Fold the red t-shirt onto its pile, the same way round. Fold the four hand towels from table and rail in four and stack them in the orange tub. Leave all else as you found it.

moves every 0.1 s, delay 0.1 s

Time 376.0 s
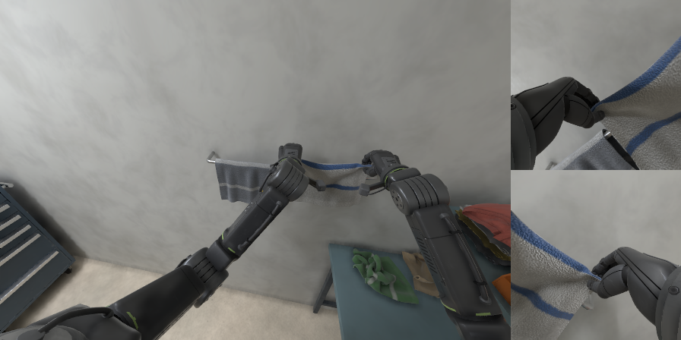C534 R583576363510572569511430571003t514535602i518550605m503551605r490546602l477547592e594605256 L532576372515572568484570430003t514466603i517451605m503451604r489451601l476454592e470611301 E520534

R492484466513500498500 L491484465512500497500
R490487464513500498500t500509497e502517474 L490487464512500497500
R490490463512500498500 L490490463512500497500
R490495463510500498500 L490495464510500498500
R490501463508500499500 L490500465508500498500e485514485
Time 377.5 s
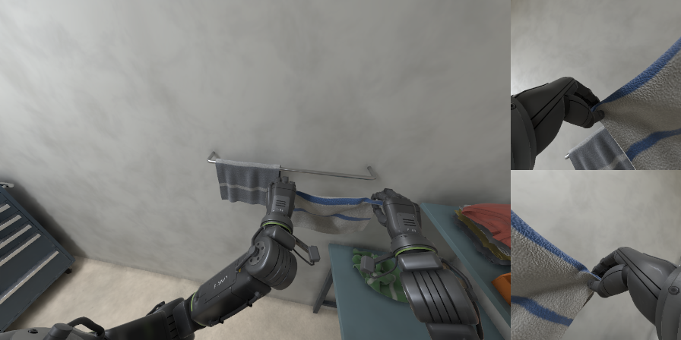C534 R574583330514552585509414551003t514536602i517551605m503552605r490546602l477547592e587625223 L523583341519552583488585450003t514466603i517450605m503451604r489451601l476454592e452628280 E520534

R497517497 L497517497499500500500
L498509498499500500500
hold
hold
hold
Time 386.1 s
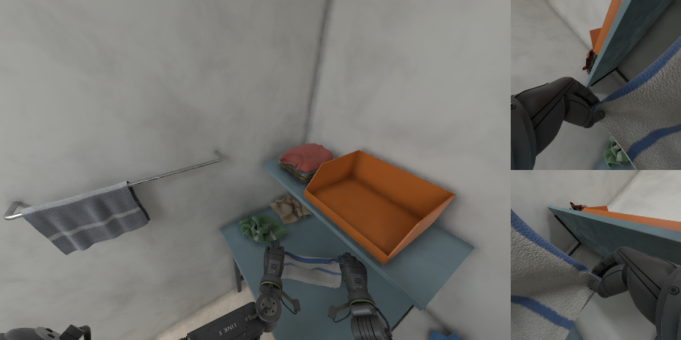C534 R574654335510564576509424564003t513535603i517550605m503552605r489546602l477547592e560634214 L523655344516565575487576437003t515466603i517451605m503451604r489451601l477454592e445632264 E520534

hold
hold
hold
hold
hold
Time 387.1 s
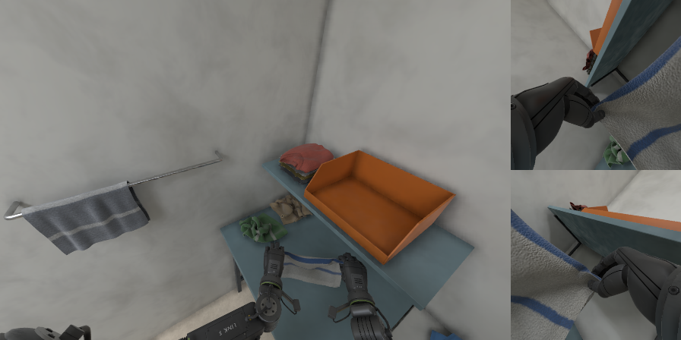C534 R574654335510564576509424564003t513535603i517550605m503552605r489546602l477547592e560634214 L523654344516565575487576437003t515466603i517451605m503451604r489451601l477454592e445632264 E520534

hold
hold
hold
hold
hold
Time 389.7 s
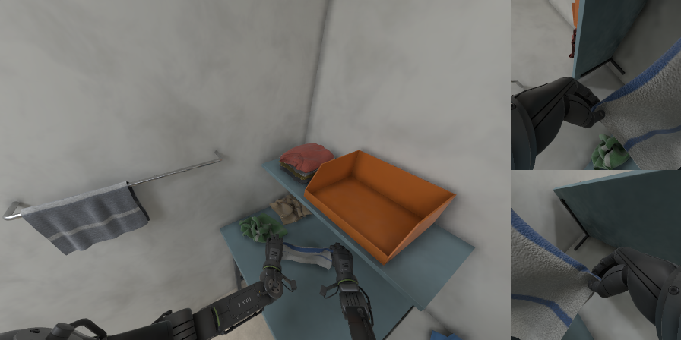C534 R577672353510565575509424564003t513535603i517550605m503552605r489546602l477547592e558629239 L525672362515565575487576437003t515466603i517451605m503451604r489451601l477454592e458629277 E520534

R495517475498500500500 L496517475497500501500
R495516475498500500500 L495517475
R495517475498500500500 L495517475498500500500
R496517475498500500500 L495517475498500500500
R496517476498500500500 L496517476498500500500
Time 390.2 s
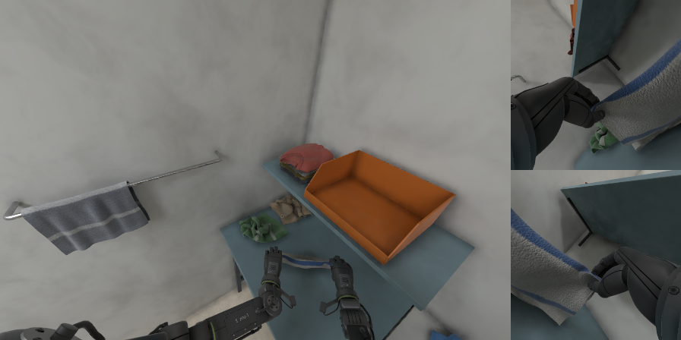C534 R575679344510567574509426566003t513535603i517550605m503552605r489546602l477547592e557632232 L524679352515567573487574434003t515466603i517451605m503451604r489451601l477454592e456631272 E520534

R496518476498500500500 L496518476498500501500
R496519476498500501500 L496519477498500501500
R496519477498500501500 L496519477497500501500
R496519477497500501500 L496519477
R496519477 L496519477498500500500
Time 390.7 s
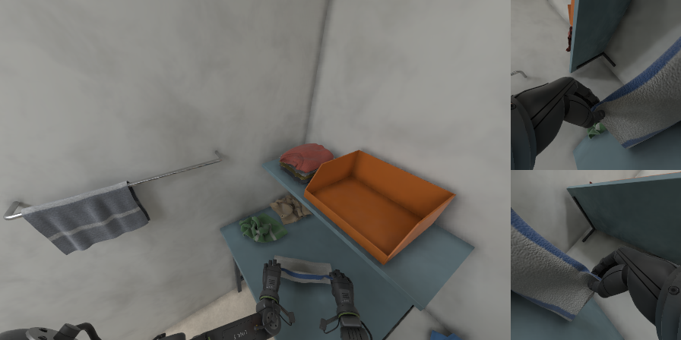C534 R574686335509569572509428568003t513535603i517550605m503552605r489546602l477547592e556633227 L522686344514569571486572432003t515466603i517451605m503451604r489451601l477454592e456632268 E520534

R496519477498500500500 L496519476498500500500
R495519477498500500500 L496519477497500500500
R495519478497500500500 L496519477
R495520478 L496520478497500501500
R496521478497500500500 L496521478497501501500
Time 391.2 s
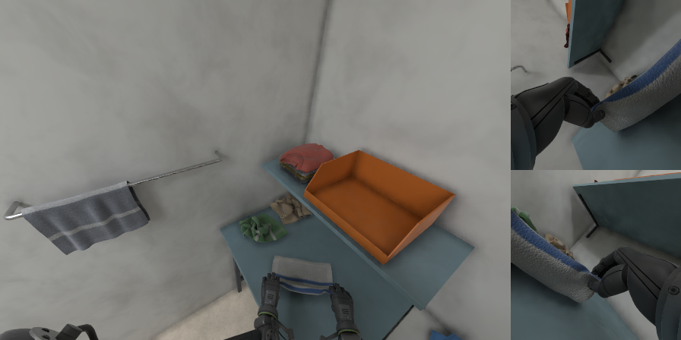C534 R572695326509572569509430571003t513535603i517550605m503552605r489546602l477547592e555633222 L521694334514572568486570430003t515466603i517451605m503451604r489451601l477454592e457633264 E520534

R496521478497500500500 L496521478497500501500
R496521478497500501500 L496521478497500501500
R496520478496500501500 L496520478497500501500
R496518477 L496518477496500501500
R496515476497500500500 L496515477
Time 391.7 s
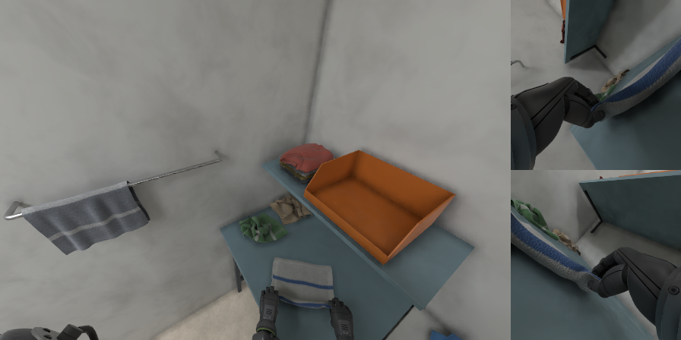C534 R571702318508574566510433574003t514535603i517550605m503552605r489546602l477547592e554634221 L519702327513574566485567427003t515466603i517451605m503451604r489451601l477454592e459633262 E520534

R496511478497500500500 L496511478497500500500
R496507482 L496508481
R497504488
hold
L499501497
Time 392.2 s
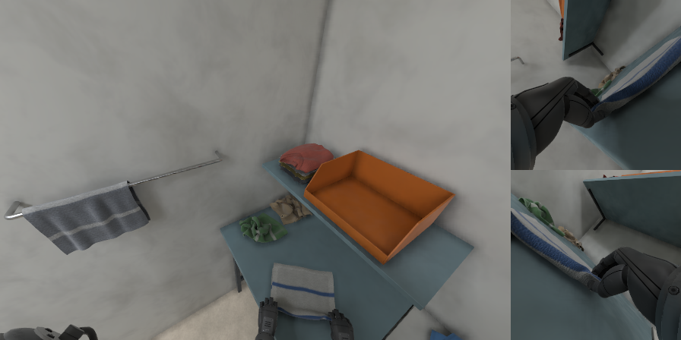C534 R570706311508576564510436576003t514535603i517550605m503551605r489546602l477547592e554634217 L518706320513576563485565425003t515466603i517451605m503451604r489451601l477454592e460633258 E520534

hold
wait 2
R500499500 L500499500
R500499501t500505498i500495498m501497499r500501500l500502500 L500498502t499494498i500505498m500501500r500499500l500498500
R500498503t499497501i500500499m501500500r500505500l500506500 L500498503t498502500i500500499m500498501r500497500l500494500
R500498503t499492501i500502500m500501500r500507500l500507500 L500497504t498507501i500497500m500497501r500496501l500494500
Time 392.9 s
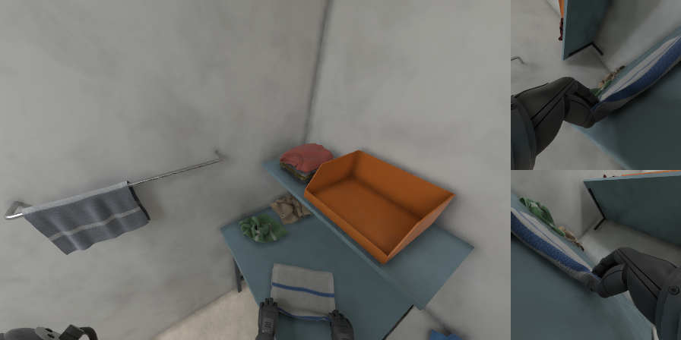C534 R570706311508577564510436576004t514534603i517551605m504552605r489548602l477549592e554634217 L518706320513576563485564425004t515466603i517450605m503451604r489450601l476452592e460633258 E520534

R500497503t499488501i500506500m500505500r500509500l499509500 L500497503t498512501i500494500m500493501r500493501l500491500
R500497502t499491501i500504501m500502500r500504500l500504500 L500497502t498509501i500496500m500496500r500497500l500495500
R500497501t500491500i500506500m500506500r500506500l500506500 L500497501t499509500i500494500m500494500r500494500l500492500
R500497500t500497500i500502500m500502500r500503500l501503500 L500497500t500503500i500498500m500498500r500498500l500497500
R499497498t500497500i500503500m500503500r500504500l500504500 L499497498t500503500i500497500m500496500r500496500l501496500
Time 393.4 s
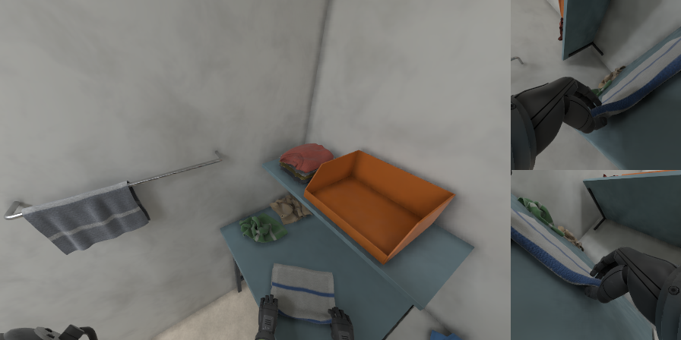C534 R570705312508577564510436576023t512521604i517557605m503557605r489557602l477559592e554634217 L518705321513576563485564425023t512479604i517443605m503443605r489443602l476441592e459633259 E520534

R499497495 L499498496m500498500
R498497491 L498498491
R498498486m500501500 L497498486l500499500
R497498481 L496498480
R497498476 L495498477
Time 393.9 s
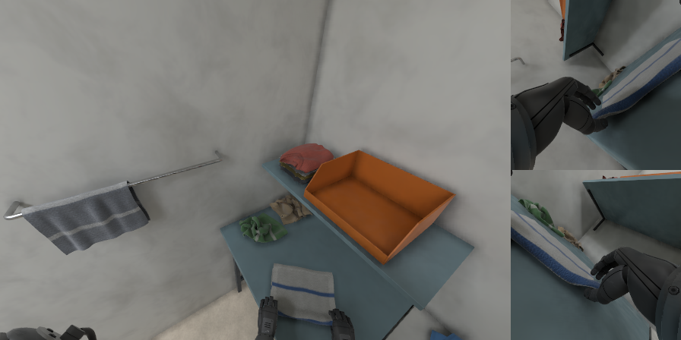C534 R569705308508577564510436576026t512520604i517558605m504559605r489559602l476561592e553634212 L518705317513577563485564425026t512480604i518442605m503441605r489441602l477439592e457634256 E520534

R497498478 L495498478
R497498481 L496498482
R498499488 L497499488
hold
R499500497 L499500497
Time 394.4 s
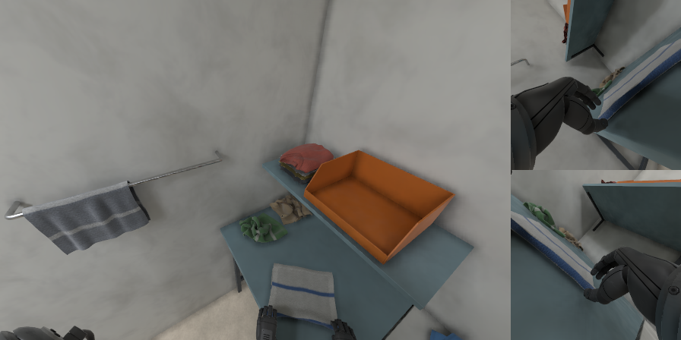C534 R569704302508577564510436576026t512520604i517558605m503559605r489559602l476561592e552634207 L517704311513576563485564425026t512480604i518442605m503441605r489441602l477439592e454634253 E520534

hold
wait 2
R500494499499500500500t500499500i500501500m500501500r500501500l500501500 L499494498498500501500t501501500i500498500m500499500r500499500l500499500
R499487498497500500500t500497500i500503500m500503500r500503500l500503500 L499487498496500501500t501503500i500496500m500497500r500497500l500497500
R499477497494500501500i500503500l500504500 L499477496494500501500m500497500l500496500
R498469495492500501500 L499470495492500501500t500503500m500497500r500497500
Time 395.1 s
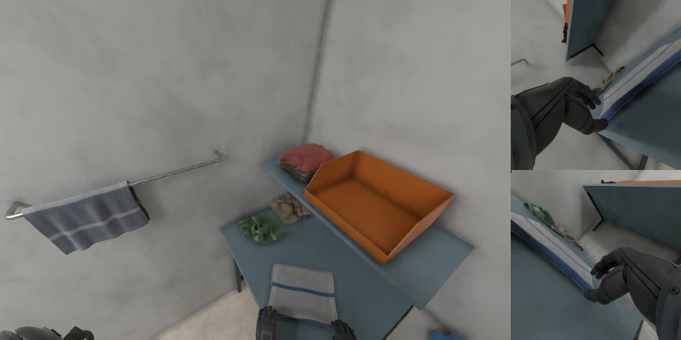C534 R569702301508578562510437577029t512519604i518560605m503560605r489561602l476562592e552633202 L516702310512578561484562423030t513482604i518439605m503440605r489439602l477438592e450634250 E520534

R498464494491500501500t500496500i500504500m500504500r500504500l500504500 L498465494491500502500t500504500i500497500m500496500r500496500l500496500
R497462494491500501500t500497500i500502500m500502500r500502500l501502500 L498463495491500502500r500497500
R497467495492500501500t500496500i500504500m500504500r500504500l501503500 L499467495492501502500t500503500i500497500m500497500r500497500l500497500
R497473496493500501500i500502500m500502500 L499473497494501501500
L500483498
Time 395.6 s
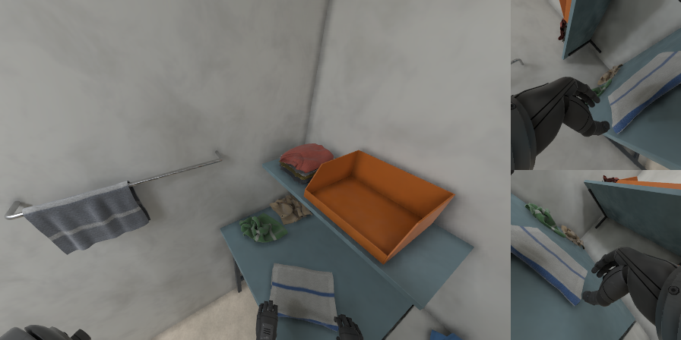C534 R568689300507585552511447584038t512514604i518564605m503565605r489565602l477567592e556630191 L516689308510585551483552416038t513486604i518435605m503435605r489435602l477433592e441633245 E520534

R499491499 L499491499
hold
hold
hold
hold
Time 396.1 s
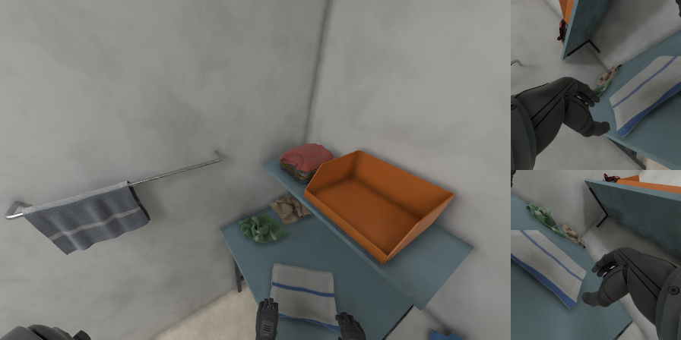C534 R568686299507586550511450586040t512513604i518565605m503566605r489566602l477568592e557630190 L516686308510586549482550415039t513486604i518435605m503435605r489434602l477432592e440632244 E520534

hold
hold
L500501500
hold
hold
L500500500
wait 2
B500502497
B501508490
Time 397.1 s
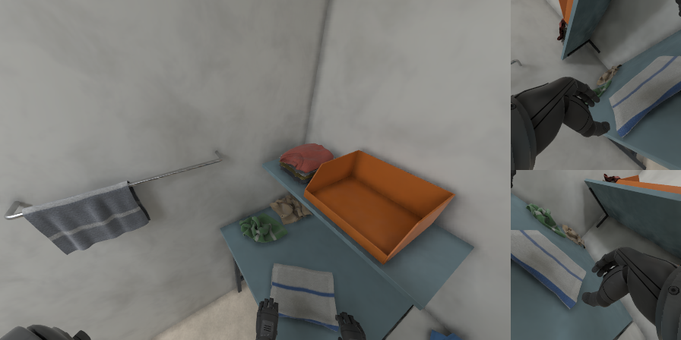C534 R568686299507586550511450586040t512513604i518565605m503566605r489566602l477568592e557630190 L516687308510586549482550415039t513486604i518435605m503435605r489434602l477432592e440633244 E520534

B502516478
L497500501499499500500 B503524466
L496500501 B504531456
B505538447
L499500500500500500500 B506544439
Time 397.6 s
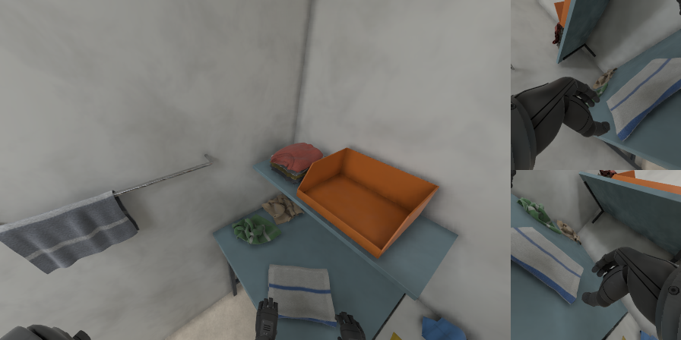C534 R567686299507586550511450586040t512513604i518565605m503566605r489566602l477568592e554630190 L515687308510587549483550415039t513486604i518435605m503435605r489434602l477432592e438633246 E520534

B508548432
R499500500 B509551428
B509554425
B509555423
B509554423
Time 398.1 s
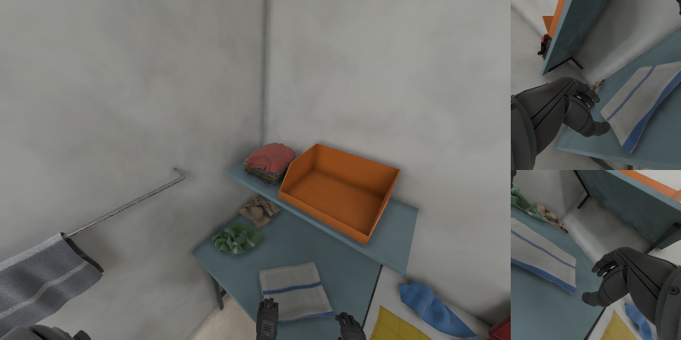C534 R568686299507586550511450586040t512513604i518565605m503566605r489566602l477568592e554630190 L516687308510587549483550415039t513486604i518435605m503435605r489434602l477432592e439633247 E520534

B508552426
B508550430
B507546435
B506541443
B505534452
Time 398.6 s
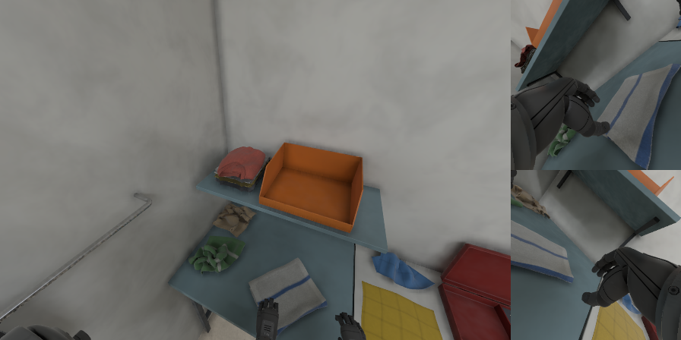C534 R568686299507586550511450586040t512513604i518565605m503566605r489566602l477568592e558630190 L516687308510587549483550415039t513486604i518435605m503435605r489434602l477432592e441633244 E520534

B504527462
B502520472
B501512483
hold
hold
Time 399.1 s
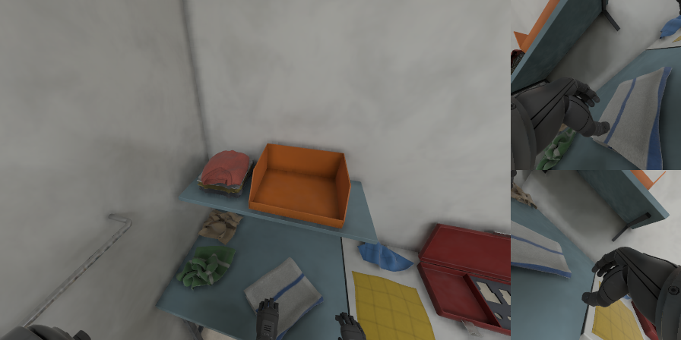C534 R568686299507586550511450586040t512513604i518565605m503566605r489566602l477568592e558630189 L517687308510587549483550415039t513486604i518435605m503435605r489434602l477432592e442633243 E520534

B500500500
E490511
E472533
E454555
E448562
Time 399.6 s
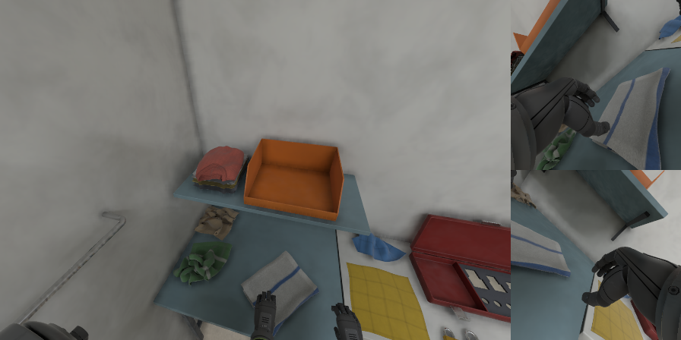C538 R563685304504586550506450586040t512513604i518565605m503566605r489566602l477568592e560628194 L511685309507587549488550414039t513486604i518435605m503435605r489434602l477432592e440631240 E516539

E461548
hold
hold
hold
hold
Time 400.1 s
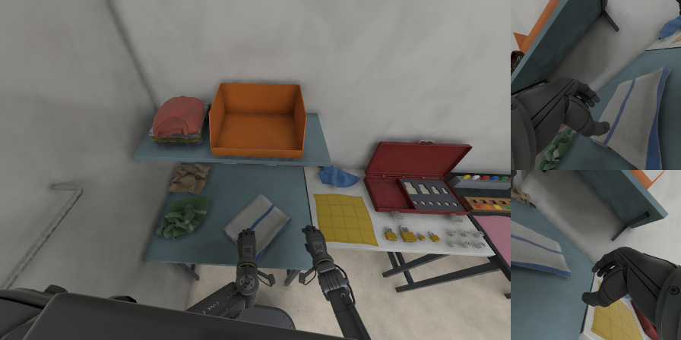C550 R550681315495586550492450586040t512513604i518565605m503566605r489566602l477568592e564624206 L497681312499587550502550413039t513486604i518435605m503435605r489434602l477432592e438627232 E507550

hold
hold
R499499500498501500500 L499499502497501500500t500501500
R498499500496502500500t501499500i500501500m500501500l500501500 L499497506494502500500i500499500m500499500r500499500l500499500
R497499501493503500500 L498496511489503501500
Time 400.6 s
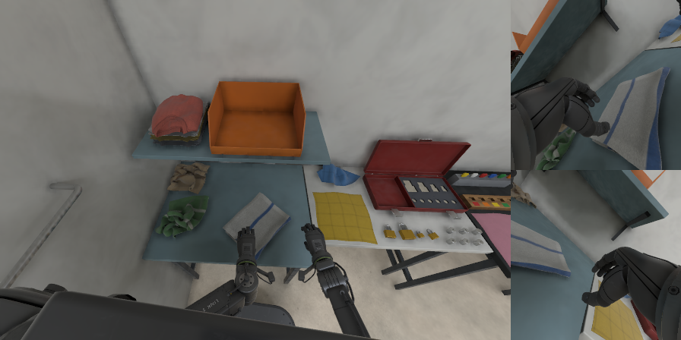C550 R550680315495587549492451587040t512513604i518565605m503566605r489566602l477568592e564624206 L497681312499587548502548413040t513487604i518435605m503435605r489434602l477432592e438627232 E507550

R495499503490503500500r500501500 L498495515485504501500t500501500
R494499504488504500500t500499500i500501500 L498495517483505501500i500499500r500499500
R493499504487504500500i500501500m500501500l500501500 L498495519482505501500t500501500i500499500m500499500r500499500l500499500
R492499504488504500500r500501500 L498495520482506501500
R491499504488504499500t500499500i500501500m500501500 L498496521481506501500t500501500i500499500m500499500r500499500l500499500
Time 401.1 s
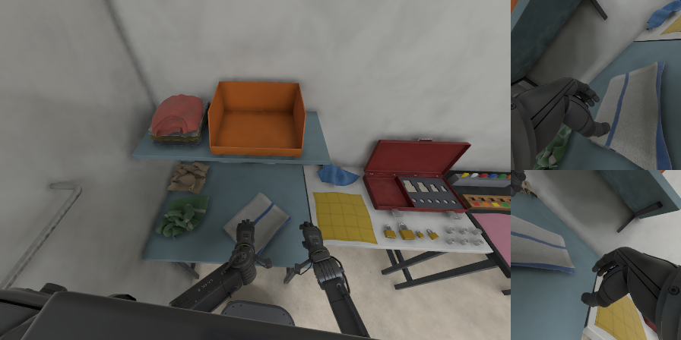C550 R548681316498594535497465594042t513512604i518567605m503567605r489567602l477569592e563625209 L496679319499596527495527404042t512488604i518433605m503433605r489433602l477431592e437627239 E507550

R489499504487504499500e494504514 L498497521481506501500
R488498505487504500500t500499500i500501500m500501500r500501500l500501500e499504517 L498497521481506500500t500502500i500499500m500499500r500499500l500499500
R489498505487505500500t500499500e504504519 L497498521481505500500t500501500
R489499505488505500500e505503521 L497498522482506501500
R488500504490507500500e498503519 L497499522486510501500
